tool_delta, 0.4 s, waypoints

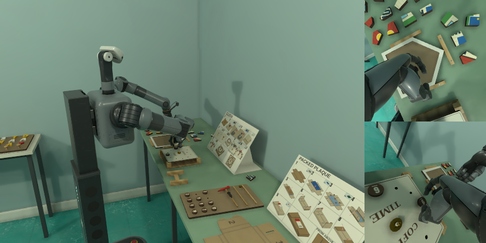R -56 775 1755, 0 100 2, -67 -1 74, 15, tips 17 24 107, 26 68 109, 6 44 64, -14 43 57. L -73 722 1951, 41 71 -58, 27 -70 -66, 14, tips 17 -25 107, 26 -68 109, 6 -44 74, -13 -40 67. Base. Camera 830, -1 32 95, 100 2 0

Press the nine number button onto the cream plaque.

R500500497501500500501t500500501i500501500m500500510r500498509 L500500500500500500499t500500500i500501500m500500500r500500500 B500500500
